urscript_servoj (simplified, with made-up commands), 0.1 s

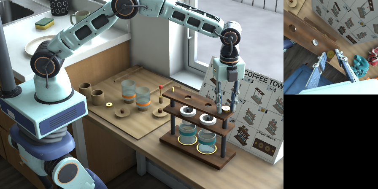R joints 47 50 -9 62 7 69 -111, 422 -499 992, 0 0 -100, 82 -57 0, 38. Torso joints 384. Base. Camera -690 -1292 1881, 57 63 -53, 73 -69 -4
servoj([0.8277, 0.8687, -0.1533, 1.0766, 0.1297, 1.2056, -1.9378])
rq_move(185)
set_torso([0.384])
set_base([0.000, 0.000, 0.0000])

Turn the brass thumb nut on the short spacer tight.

servoj([0.8775, 0.8674, -0.0545, 1.0720, 0.0479, 1.2059, -2.3389])
